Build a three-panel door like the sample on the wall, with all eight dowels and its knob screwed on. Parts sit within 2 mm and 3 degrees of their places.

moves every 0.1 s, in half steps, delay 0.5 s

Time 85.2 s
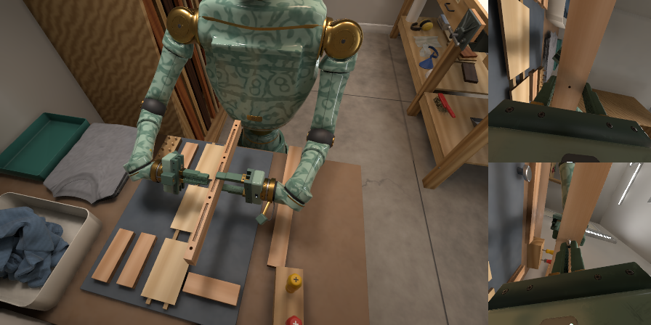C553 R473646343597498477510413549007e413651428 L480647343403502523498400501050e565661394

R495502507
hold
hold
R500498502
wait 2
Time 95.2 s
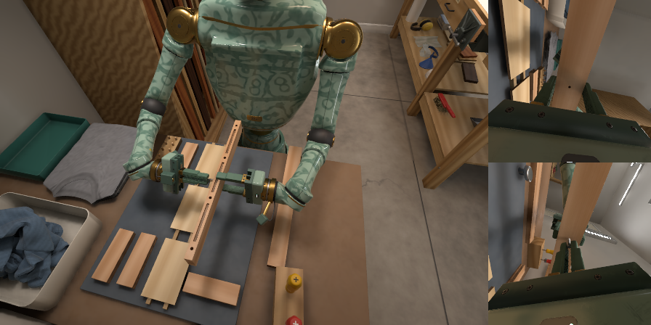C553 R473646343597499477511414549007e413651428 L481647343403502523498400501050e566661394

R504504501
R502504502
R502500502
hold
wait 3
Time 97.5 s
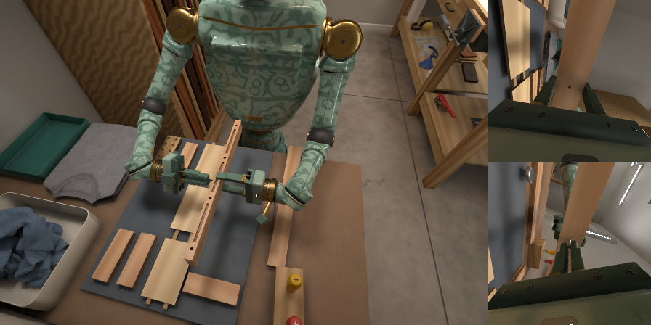C553 R473647344597499477511414549007e413651429 L481647343403502523498400501050e566661394

R502496502
R502496502
R504494501
hold
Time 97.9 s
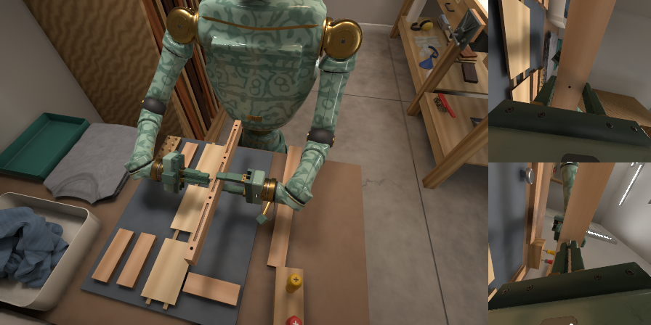C553 R473647344597499477511414549007e413652429 L480647343403502523498400501050e566661394

R502494502
hold
R504498499
hold
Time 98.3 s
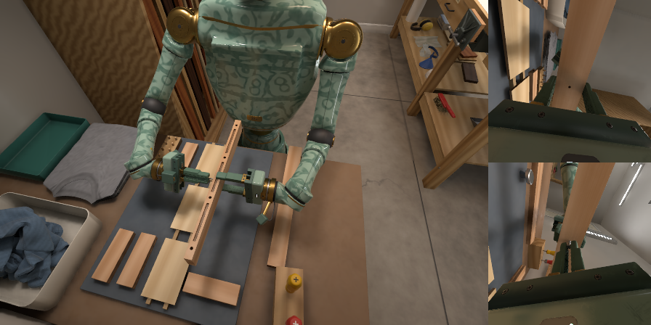C553 R473647345597499477511414549007e413652429 L480647343403502523498400501050e566661394

hold
hold
hold
hold
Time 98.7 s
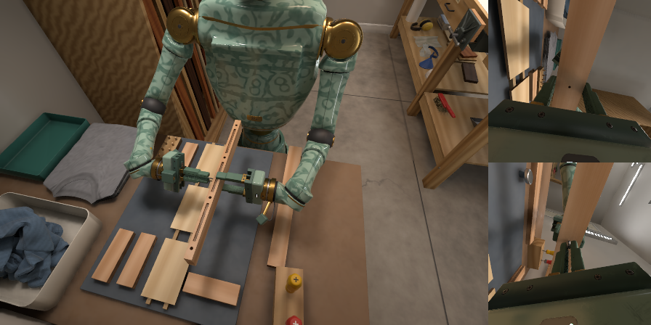C553 R473646345597499477511414549007e413651429 L480647343403502523499400501050e566660394

R504496499
R504494499
R502494500
R502496500
R503496497
R503496497
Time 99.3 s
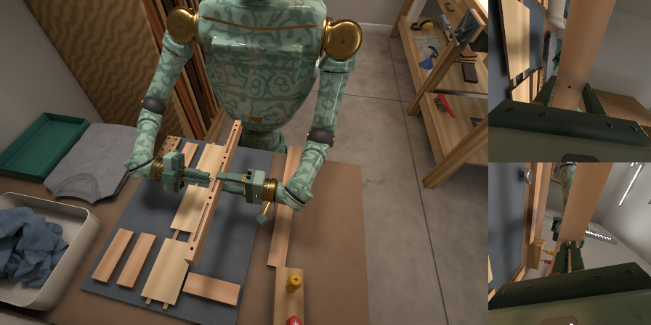C553 R474646344597499477511414549007e413651429 L481647343403502523498400501050e566661394

hold
R502498500
hold
R504498499
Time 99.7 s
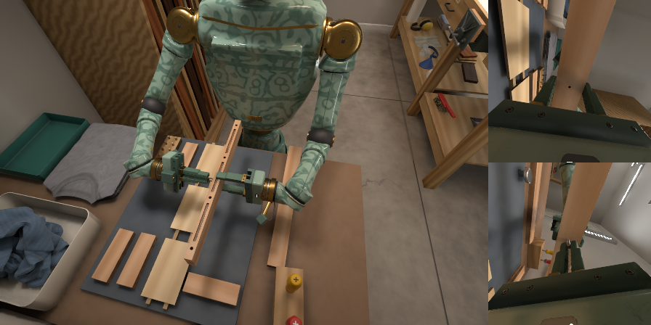C553 R473646344597499477511414549007e413651429 L480647343403502523499400501050e566661394

hold
hold
R502500502
R502500500
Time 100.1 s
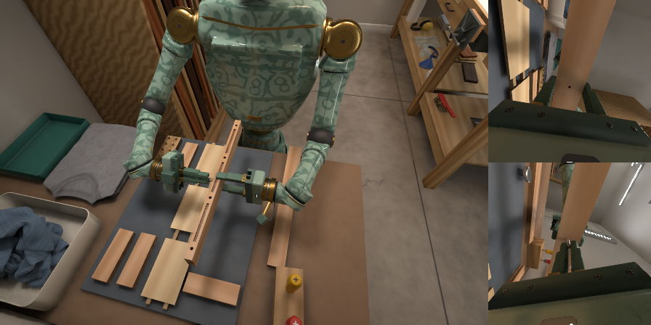C553 R473646344597499477511414549007e413651428 L480647343403502523498400501050e566661394

R502498498
R503498497
R503502497 L498498502
hold
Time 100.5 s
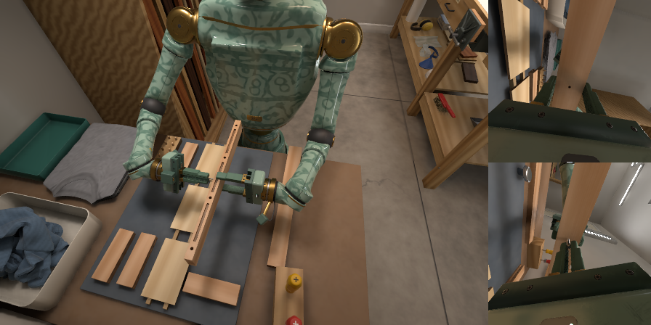C553 R473646344597499477511414549007e413651428 L480647343403502523498400501050e566661394

R502498502
R503496503
hold
hold
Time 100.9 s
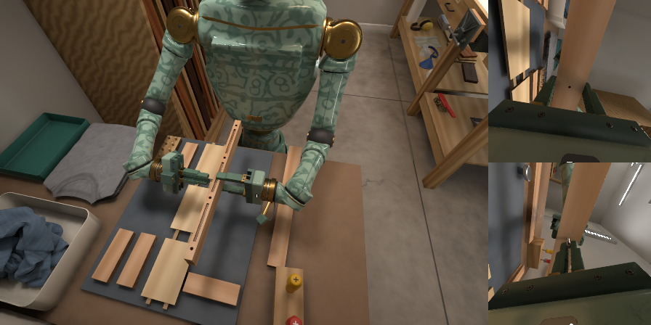C553 R473646343597499477511414549007e413651428 L480647343403502523498400501050e566661394

R504498501
R504500499
R504502499
R502504500
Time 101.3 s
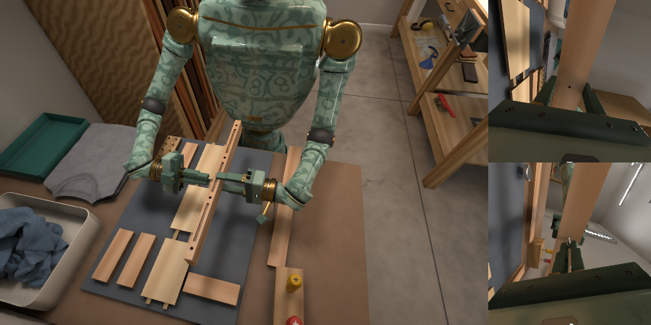C553 R473646343597499477511414549007e413651428 L480647343403502523498400501050e566661394

R502504500
R504504501
R504504501
R502502500
R502500500
hold
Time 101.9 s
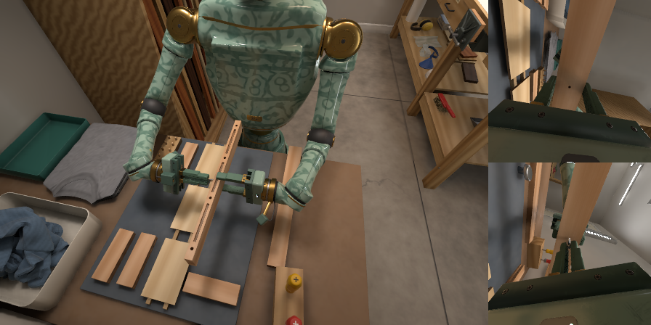C553 R473647343597499477510414549007e413651428 L480647343403502523498400501050e566661394

hold
hold
hold
R504502501
